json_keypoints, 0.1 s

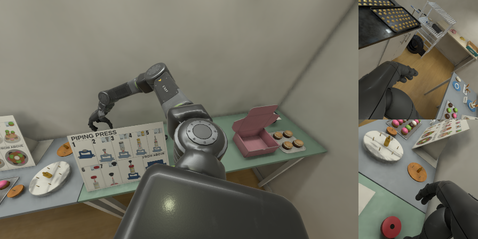R 567 -421 153, 0 1 -100, 91 41 0, 71, tips 15 4 124, 23 90 125, 6 90 125, -10 40 66, -21 39 59. L 495 300 543, 83 -37 -43, -29 -93 23, 96, tips 15 12 123, 21 -106 124, 4 -106 125, -13 -107 122, -28 -104 102. Base. Head -75 44. Camera 13 -80 681, 18 -69 -70, -97 -26 0
{"right": {"points": [567.0, -422.3, 273.2, 524.8, -440.0, 153.3, 608.3, -402.9, 153.2], "thumb": [14.9, 3.8, 124.2], "index": [23.3, 90.4, 125.2], "middle": [6.2, 90.0, 125.0], "ring": [-9.7, 40.4, 65.8], "little": [-21.0, 38.7, 59.3]}, "left": {"points": [395.5, 344.2, 594.3, 477.8, 246.5, 556.2, 511.6, 354.2, 529.5], "thumb": [15.0, 12.0, 123.1], "index": [21.1, -105.7, 124.2], "middle": [3.9, -106.2, 125.3], "ring": [-12.6, -106.9, 121.5], "little": [-28.1, -104.4, 102.2]}, "base": [0.0, 0.0, 0.000], "head": [-1.311, 0.769]}

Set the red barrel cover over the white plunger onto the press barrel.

{"right": {"points": [566.7, -423.3, 217.4, 525.0, -440.8, 97.2, 608.7, -403.8, 97.6], "thumb": [14.9, 3.5, 124.3], "index": [23.3, 90.2, 125.2], "middle": [6.2, 89.9, 125.0], "ring": [-9.7, 40.4, 65.4], "little": [-20.7, 38.6, 59.2]}, "left": {"points": [395.3, 344.1, 594.2, 477.7, 246.4, 556.2, 511.4, 354.1, 529.5]}, "base": [-0.1, -0.1, 0.000], "head": [-1.309, 0.768]}
